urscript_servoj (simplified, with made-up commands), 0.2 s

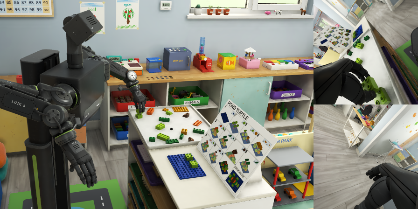R joints 55 139 -60 144 83 -44 46, 276 -441 273, 0 0 -100, 92 -39 0, 81, tips 13 -10 103, 18 89 104, 3 90 105, -11 90 102, -24 88 86. L joints 88 132 -118 107 125 -46 -94, 186 527 63, 9 11 -99, -75 66 0, 26, tips 13 -20 104, 20 -59 106, 5 -59 105, -8 -36 47, -18 -35 43. Torso joints 686. Base. Camera 675 -1260 910, -19 90 -40, 97 23 5
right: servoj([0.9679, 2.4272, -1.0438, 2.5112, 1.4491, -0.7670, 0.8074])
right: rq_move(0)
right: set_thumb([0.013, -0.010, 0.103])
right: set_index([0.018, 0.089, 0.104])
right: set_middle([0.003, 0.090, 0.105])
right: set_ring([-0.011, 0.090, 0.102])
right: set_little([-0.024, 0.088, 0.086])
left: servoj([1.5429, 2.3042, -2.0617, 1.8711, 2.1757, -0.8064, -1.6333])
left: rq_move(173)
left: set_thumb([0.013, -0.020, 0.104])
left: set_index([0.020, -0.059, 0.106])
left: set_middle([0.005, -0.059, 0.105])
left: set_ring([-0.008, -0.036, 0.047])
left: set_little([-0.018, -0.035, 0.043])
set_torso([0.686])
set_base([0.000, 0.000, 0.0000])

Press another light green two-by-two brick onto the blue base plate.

right: servoj([0.9674, 2.4248, -1.0506, 2.5123, 1.4395, -0.7638, 0.8127])
left: servoj([1.4807, 2.2092, -2.0687, 2.0287, 2.0938, -0.6453, -1.4668])
left: rq_move(219)
left: set_thumb([0.015, -0.038, 0.099])
left: set_index([0.019, -0.049, 0.103])
left: set_middle([0.005, -0.050, 0.102])
left: set_ring([-0.008, -0.036, 0.046])
set_torso([0.688])
set_base([0.000, 0.000, 0.0002])
